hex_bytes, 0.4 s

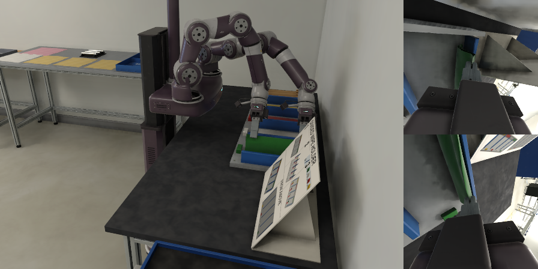R 217 607 1244, -17 78 -60, -21 -62 -75, 2. L 402 606 1194, -16 78 -60, -22 -62 -75, 2. Base. Camera 1567, 0 44 90, 100 0 0

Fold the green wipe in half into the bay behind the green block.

80B68D795800800800F94809684793800800800FFF800800800
